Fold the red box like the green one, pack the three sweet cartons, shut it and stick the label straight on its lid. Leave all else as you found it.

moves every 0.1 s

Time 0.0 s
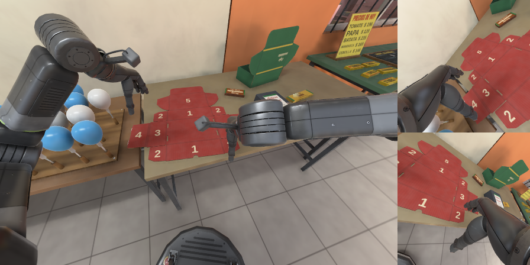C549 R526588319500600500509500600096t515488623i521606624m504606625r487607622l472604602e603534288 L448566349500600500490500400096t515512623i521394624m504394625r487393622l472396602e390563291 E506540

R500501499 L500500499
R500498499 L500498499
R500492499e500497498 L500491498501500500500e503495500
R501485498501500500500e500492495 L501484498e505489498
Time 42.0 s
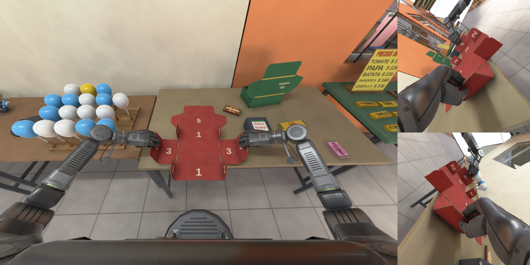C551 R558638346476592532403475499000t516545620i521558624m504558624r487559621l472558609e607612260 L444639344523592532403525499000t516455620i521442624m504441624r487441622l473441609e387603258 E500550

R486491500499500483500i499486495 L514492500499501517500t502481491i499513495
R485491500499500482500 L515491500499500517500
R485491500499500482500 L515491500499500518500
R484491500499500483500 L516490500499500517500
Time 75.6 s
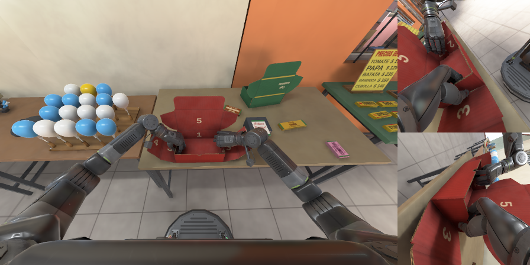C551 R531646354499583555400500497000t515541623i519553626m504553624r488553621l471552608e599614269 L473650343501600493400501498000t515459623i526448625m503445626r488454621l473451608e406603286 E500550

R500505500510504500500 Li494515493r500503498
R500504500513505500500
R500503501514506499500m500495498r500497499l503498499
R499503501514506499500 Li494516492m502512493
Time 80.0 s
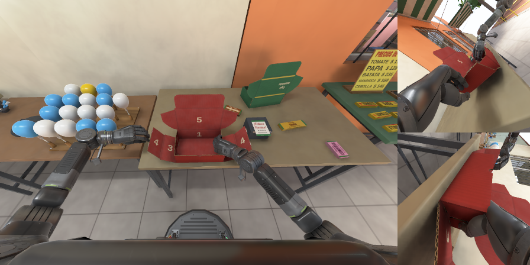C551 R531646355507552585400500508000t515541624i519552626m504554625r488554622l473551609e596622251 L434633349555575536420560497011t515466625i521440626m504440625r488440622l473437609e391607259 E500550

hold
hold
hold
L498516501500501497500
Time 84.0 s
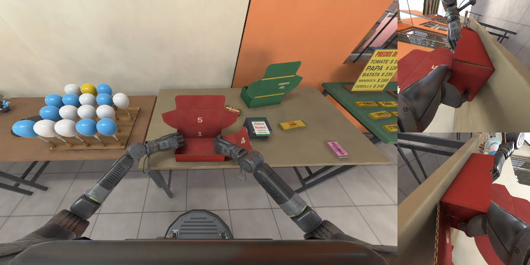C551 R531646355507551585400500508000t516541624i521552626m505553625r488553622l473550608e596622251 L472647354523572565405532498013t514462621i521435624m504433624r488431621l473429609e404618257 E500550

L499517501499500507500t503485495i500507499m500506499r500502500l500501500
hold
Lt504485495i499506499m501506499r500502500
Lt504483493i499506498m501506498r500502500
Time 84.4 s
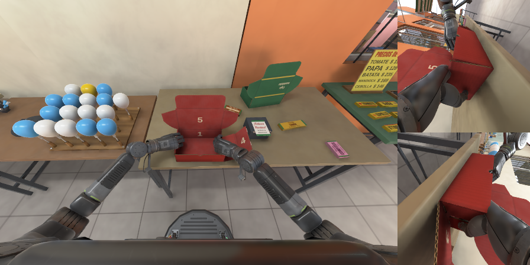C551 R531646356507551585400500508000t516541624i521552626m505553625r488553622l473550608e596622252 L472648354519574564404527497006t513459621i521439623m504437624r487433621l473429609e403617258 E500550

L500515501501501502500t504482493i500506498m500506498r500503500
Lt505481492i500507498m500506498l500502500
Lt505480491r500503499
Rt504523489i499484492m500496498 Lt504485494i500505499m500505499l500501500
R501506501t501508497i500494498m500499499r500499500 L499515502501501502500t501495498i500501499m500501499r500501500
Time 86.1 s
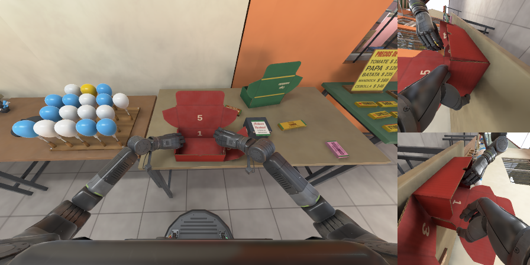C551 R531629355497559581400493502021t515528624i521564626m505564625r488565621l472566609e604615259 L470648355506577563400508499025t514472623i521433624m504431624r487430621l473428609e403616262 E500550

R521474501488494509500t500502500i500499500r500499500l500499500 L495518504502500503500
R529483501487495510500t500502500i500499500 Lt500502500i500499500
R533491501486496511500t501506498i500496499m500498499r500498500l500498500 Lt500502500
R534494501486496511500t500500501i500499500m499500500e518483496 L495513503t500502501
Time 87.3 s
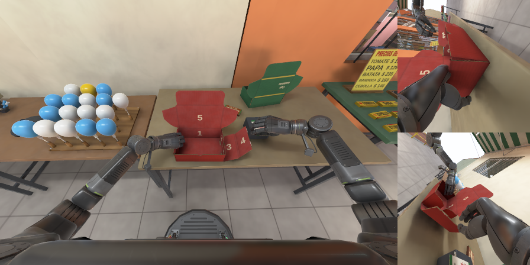C551 R569622351450579535415447499009t515536623i521558625m504561625r488561621l473562609e619599262 L470648355505577564400507499030t515476625i521431625m504431625r487430621l473428609e403615262 E500550

R504533501498499507500t500504499i500498500m500499500
R499524501499500504500t500499501i500501500
R499514501
R500507501
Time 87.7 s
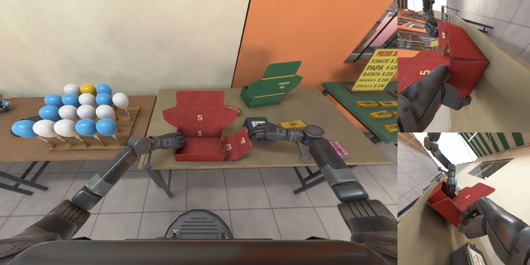C551 R570631351444576533420440499009t515535624i521559625m504560625r488561621l473562609e614604264 L470648355505577564400507499030t515476625i521431625m504431625r487430621l473428609e403615262 E500550

R500504500500500500500
R499502500
hold
hold
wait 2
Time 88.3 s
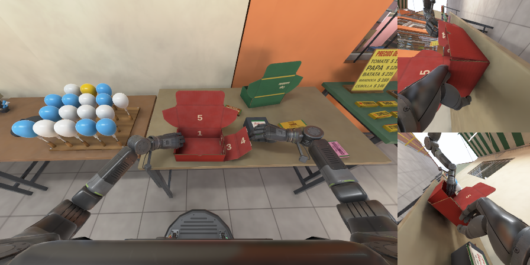C551 R569632351444576534420440499011t515534625i521560625m504560625r488561621l473562609e614604263 L470648355505577564400507499030t515476625i521431625m504431625r487430621l473428609e403615262 E500550

hold
R499502502
hold
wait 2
R502516502500500502500
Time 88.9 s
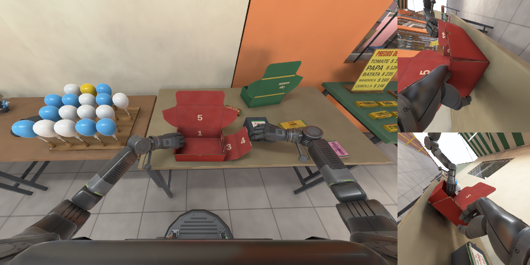C551 R569632351444576534420440499011t515534625i521560625m504560625r488561621l473562609e614604264 L470648355505577564400507499030t515476625i521431625m504431625r487430621l473428609e403615262 E500550

R503529503500500505500t500498500i500501500m500501501r500501500l500501500
R494526503499500506500
R483513503499500505500t500497500i500502500m500502500r500502500l500502500e490506505
R476502502498499503500i500502500m500502500r500502500l500502500
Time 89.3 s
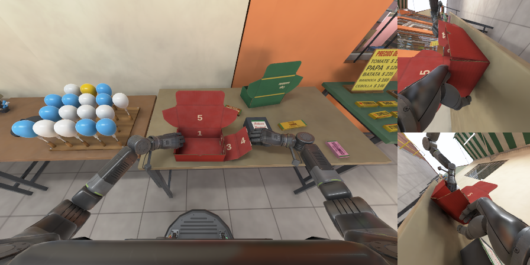C551 R567641352438571533425434500014t515532625i521561625m504561626r488562621l473564609e608608266 L470648355505577564400507500030t515476625i521431625m504431625r487430621l473428609e403615262 E500550

R474496502498498503500r500502500l500502500
R472494502498498503500t500498500i500503500m500503500r500503500l500503500
R472493502499499502500i500502500r500502500
R474492501499499502500t500496500i500504500m500505500r500504500l500504500
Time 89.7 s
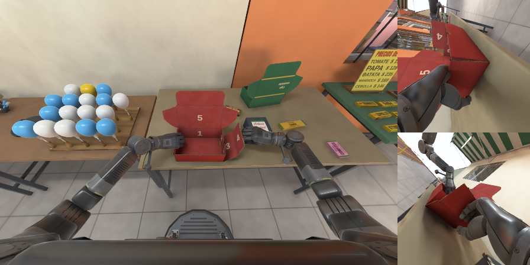C551 R555638353434569530427431499019t515530625i521564625m504564625r488565622l473567609e605610267 L470648355505577564400507499030t515476625i521431625m504431625r487430621l473428609e403615262 E500550

R476492501t500498500i500502500m500503500r500501500l500501500
R476492502500500499500t500494500i500505500m500508500r500505500l500505500
R475492502500500498500t500498500i500503501m500502500r500502500l500502500
R472495502500500497500t500494500i500509501m500505500r500506500l500506500e499500502
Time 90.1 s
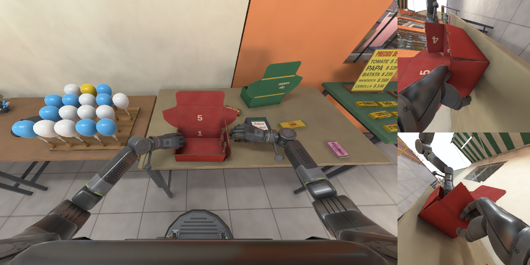C551 R545634353435570529427432499028t515525625i521567625m504570625r488569622l473571610e603612268 L470648355505577564400507500030t515476625i521431625m504431625r487430621l473428609e403615262 E500550

R470498502500500496500t500498500i500506501m500501500r500502500l500502500
R468503501501501494500t500493500i500511500m500505500r500506500l500506500
R467509501503503493500t500499500i501507500m500501500r500501500l500501500
R476517500507505492500t500497500i501510500m500503500r500503500l500503500
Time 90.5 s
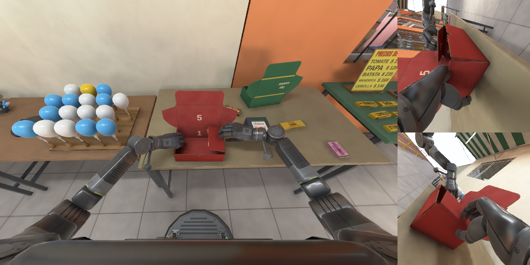C551 R532634353441574531422438500039t515520625i521576625m504574625r487574622l473576610e601613269 L470648355505577564400507500030t515476625i521431625m504431625r487430621l473428609e403615262 E500550

R489521501511508491500t500501500i501501500m500498500r500499500l500499500
R498522501512509492500t501504500i500502500m500499500r500498500
R500521502513509495500t502511499i500495500m500497500r500496500l500496500
R502517503511507497500t502510498i499494499
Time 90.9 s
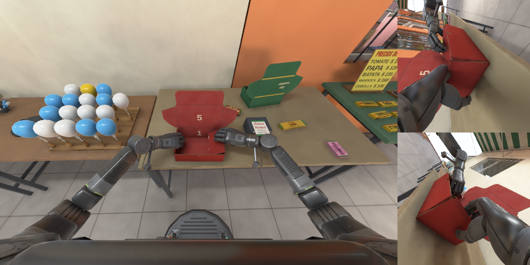C551 R530641355453572551416446499039t514522625i521579625m504574625r488572622l473574610e600616262 L470648355505577564400507500030t515476625i521431625m504431625r487430621l473428609e403615262 E500550

R503514503509506499500m500497499
R503512504507505499500m500496499
R503511504505504498500i500498500r500498499
R503510503503502497500t502504499i500498500m500496499r500497499
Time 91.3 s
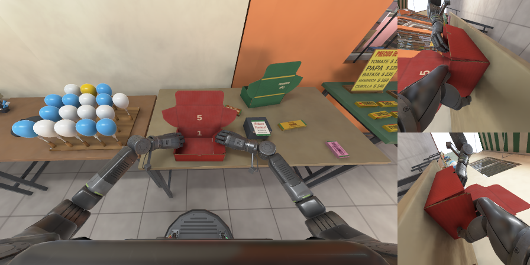C551 R531644356459567562415448500030t515528623i520573625m504572625r487571622l473572610e598619257 L470648355505577564400507499030t515476625i521431625m504431625r487430621l473428609e403615262 E500550

R503510503502501496500t501505499i500497500l500499500
R503510503501501494500t501505500i500497500m500496499
R503510502500501493500t501506500i500497500m500495500
R502510502500501492500t501506499i500496500m500494499
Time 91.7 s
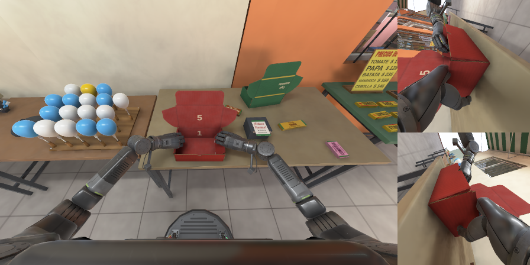C551 R531646356464568564411454499025t515532623i520572625m504571625r487572621l472572610e599619257 L470648356505577564400507499030t515476625i521431625m504431625r487430621l473428609e403615262 E500550

R502511502499501492500t501508498i500495499m501493498r501496499
Rt502508498i500494499m501492498
R502510501499500497500t502508498i500494499r501496499l500498499
R502511501499500496500t502509498i500494499m500492499e504497503
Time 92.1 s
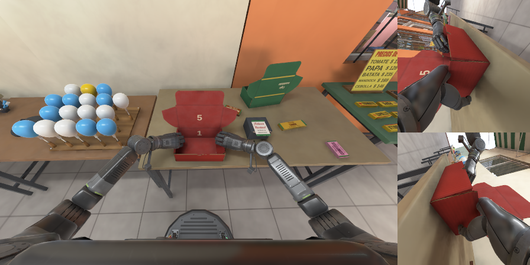C551 R532647357469570565408461499020t514534622i520569625m504570625r488571621l472572609e600617259 L470648356505577564400507499030t515476625i521431625m504431625r487430621l473428609e403615262 E500550

R502512501499500494500t502510498i500494499r500496499
R502513501499500494500t503511497i500493499m500492498r500496499l501497500
R502514501499500493500t503511497i500493499m500491498r500496499
R502515501499500493500t503515494i500492498m500493498r500499500l500499500
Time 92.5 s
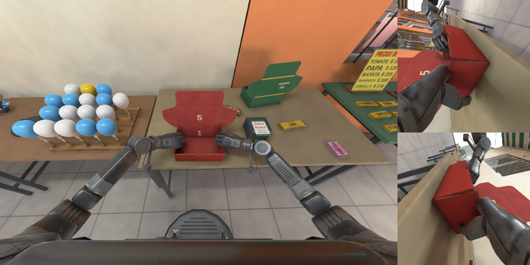C551 R532647357475572565405468499014t514537622i520566624m504567624r488569620l472571609e603615261 L470648356505577564400507499030t515476625i521431625m504431625r487430621l473428609e403615262 E500550

R501516501499500493500t503516494i500492498l500499500
R501516501t503516494i500493498m501494499r500499501
Rt504516494i500494498
Rt504517493i500494498m501495498r500498500l500498500
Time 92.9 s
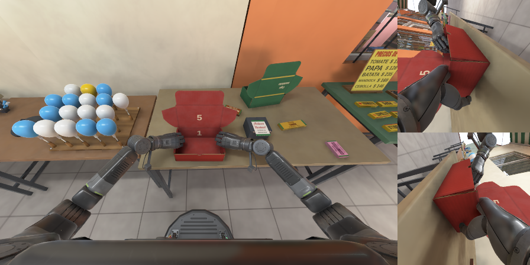C551 R532648357479574564404473500007t513540621i520561623m504563624r488568621l472571609e603614262 L470648356505577564400507499030t515476625i521431625m504431625r487430621l473428609e403615263 E500550

Rt504519492i500494498m500494498r500497500
Rt505519492i500493498
Rt505520491i500493498m500494498r500497500
R500515501501499499500t505521491r500497499
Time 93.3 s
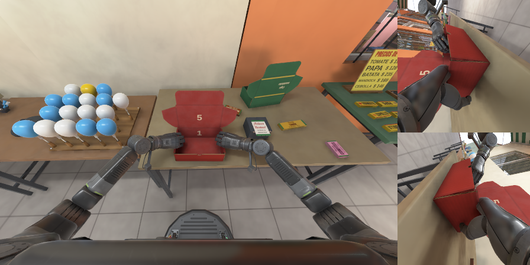C551 R533648357480575564404473500005t513541621i520559623m504562624r488566621l472570609e603614262 L470648356505577564400507499030t515476625i521431625m504431625r487430621l473428609e403615263 E500550

Rt504517492i500495498m500495498
R501515501501499498500t502507497i500498499m500498499r500499500l500499500
R501515501501499496500t500499500i500501500m500501500r500501500l500501500
R502515501501499495500t500499500i500501500m500501500r500502500l500502500
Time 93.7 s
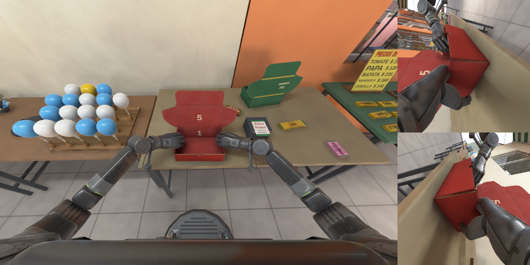C551 R533648357482575563403476500006t513540621i521560623m504563624r488566621l472570609e604614263 L470648356505577564400507499030t515476625i521431625m504431625r487430621l473428609e403615263 E500550

R503515502501499494500t500498500i500502500m500502500r500503500l500503500
R503514502502499494500t501498500i500502500m500502500r500503500l500503500
R504513502502500494500t501496500i500504500m500504500r500504500l500503500
R505514502502500494500i500503500m500502500r500501500l500501500
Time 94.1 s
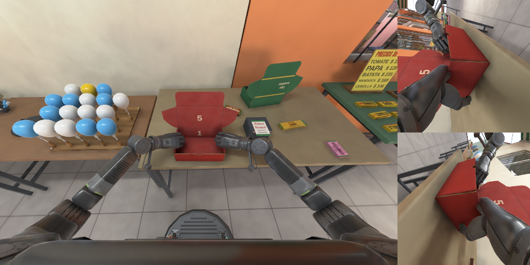C551 R533648357486576563402482500012t513537621i521563623m504565624r487570621l472574609e604613264 L470648356505577564400507499030t515476625i521431625m504431625r487430621l473428609e403615263 E500550

R505514502502500493500l500499500
R505514503502500493500t501494502i500502501m500501500l500498500
R505515503502500493500t501492503i500502502m500502501l500498500
R505515503502500493500
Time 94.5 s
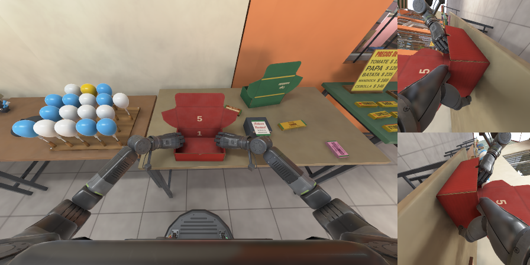C551 R534648357491577563401489500021t514531623i521566624m504568624r488570621l472573609e604613265 L470648356505577564400507499030t515476625i521431625m504431625r487430621l473428609e403615263 E500550

R505515503502500493500
R505517503t500499500
R504518503
R504518502501500497500
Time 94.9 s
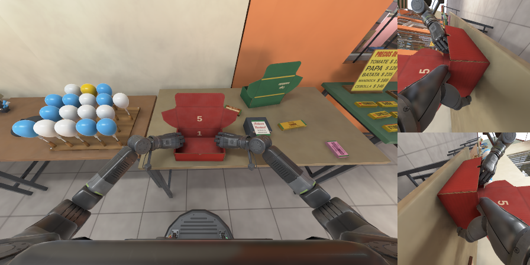C551 R534648357494577563400492499025t514528624i521567625m504569625r488570621l472572609e604613266 L470648356505577564400507499030t515476625i521431625m504431625r487430621l473428609e403615263 E500550

Ri500499499
R505515503
R505512503
R504509503
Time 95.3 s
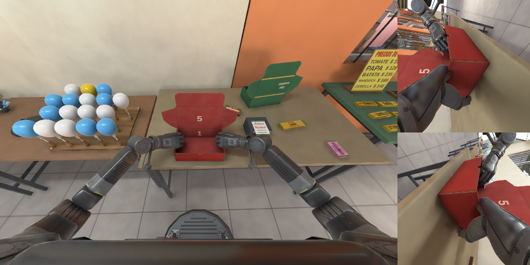C551 R534648357494578562400493499026t514528624i521567625m504569625r488570621l472572609e604613266 L470648356505577564400507499030t515476625i521431625m504431625r487430621l473428609e403615263 E500550

R504506503
hold
hold
hold
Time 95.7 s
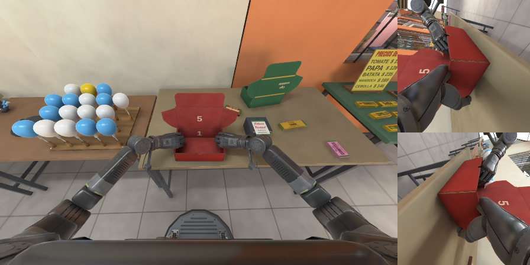C551 R534648357494577563400494499026t514528624i521568625m504569625r488570621l472572609e604613265 L470648356505577564400507499030t515476625i521431625m504431625r487430621l473428609e403615262 E500550

R503487503499500499500i500498500 L498491501498500501500
R502468503495500500500m500499499 L498473501496500500500
R501456502494500501500 L499459503495500499500
R501456499493500502500t500499500m500501500r500501500 L498458500494500499500i500500501
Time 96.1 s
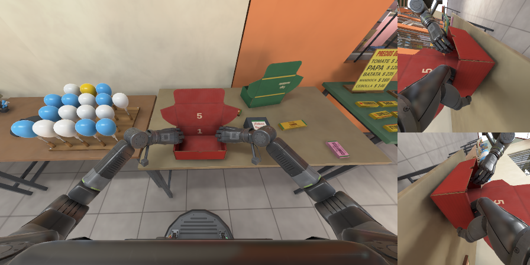C551 R535636356494581559400493499025t514528624i521567625m504569625r488570621l472572609e606609269 L470638355505581559400507499030t515476625i521430625m504430625r487430621l473428609e401612266 E500550

R505458498492504504500t501497500i501500500 L494460497493498498500
R511463497492509505500t501496500i500502500m500502500l500501500 L487466494491495496500t500501500i500499500m500499500r500499500l500499500
R516474495492513506500t501497501i500501500m500501500 L478481490490491494500
R522483494492516507500t500497501i499500500r500497499l501499500 L467494488490487493500t500502500i500501499r501502500l500501500
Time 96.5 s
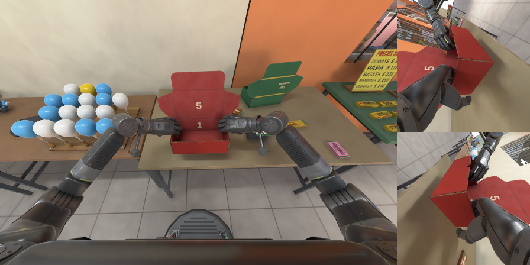C551 R536621354492587549402486510037t515524624i521574626m504578626r488581623l471577609e609604272 L467623352508587549401513493038t514476625i521424626m504422627r487421623l472422609e397608269 E500550

R528488495492518507500m500493499r500490499 L460502488490485494500i500505499m500507498r501508499
R534489498493519506500t500502500i499494499m500494498r499502499l502497500 L455503490490484495500t501502500i500511499m500513497r500513498
R499502501501498499500t501507499i499488499m499488497r498503499l501499500 L502502502501501501500t501505500i499513499m500516496r500517498l503507500
Rt501511498i498480500m498480497r497499500l500499500 Li498520499m500524495r499521498l502511501
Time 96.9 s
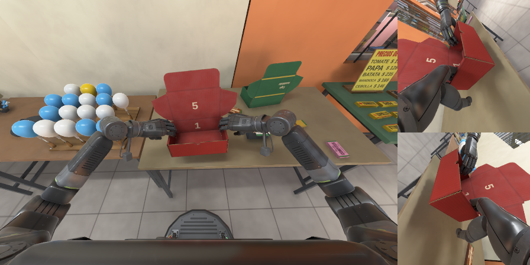C551 R537617351494590543404484521049t515525624i522586625m506592627r490599622l472576609e610604273 L463622348508590543403517483049t515479625i522416626m505413628r488411623l471417609e394607266 E500550

Rt501510497i498482499m499483497r498499500l500499500 Lt500503500i498517498m500520494r499522497l502509501
Rt500506498r500499500l500499500 Lm500512496r500514497
R505502500r500499500 Lm500512496r500514497
Rt500506499i499485498m499487498r500498500l500499500
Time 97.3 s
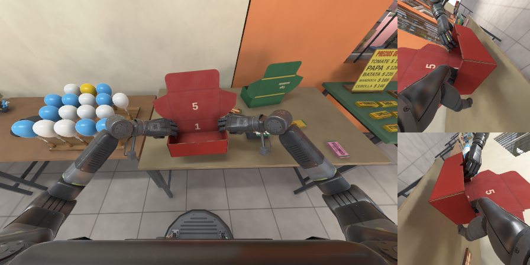C551 R535618351491589544403482517033t516535622i522580626m505585626r488597622l472574609e609604272 L465622348510589544403518486041t515482625i521427625m505425625r487424621l473424609e395607266 E500550

Rt501513496i499481497m499485497r500497500l500498500 Li500505500m499509497
Li500504500l501501500
Rt501505498i499483497m500487497r500497500 Li500503500l501500500
Rt499474506i499497500m499490499r500487501l500505500 Lr501512498
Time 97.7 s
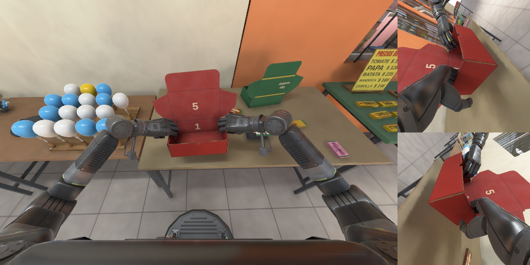C551 R535618351491589544403481517019t517546618i522578626m505583626r488594622l472572609e609604272 L466622348510589544403518486040t515482625i521427625m504426624r487424621l473424609e395607266 E500550

R508507502503502500500i499497499r500484500 L493506504502499501500
R509514503505502501500i499496499m499488498r500486500 L494511506504499502500i499502500m500509498
R510521505507503502500i499494499m499485497r500485500 L496517508506499503500l501500500
R511527506508504503500i499493500m500484497r500482499l501502500 L497521510508500503500m501509498
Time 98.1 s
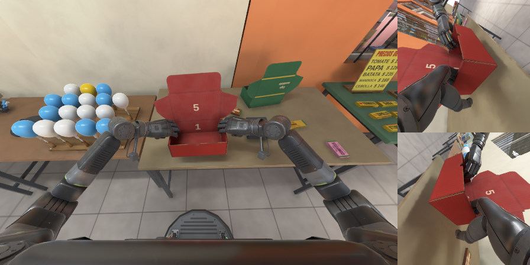C551 R536622352489587549404478517047t515520625i521579625m504584627r488590622l472576609e610606268 L466625350509587549402517489041t515482625i521427626m503425625r488424622l473423609e396608266 E500550

R511533506509504503500i499492499m500482496r500480499 L497526511509500503500i500502500m501509498
R511536506509504502500m500482495r500479498l501504500 L497528510509500504500i500501499r500513497
R511534505507503501500i499493499m499482495l501505500 L496528508507499503500l500500499
R510532504505503501500m499482494r500478497l502507500 L495528506505499502500
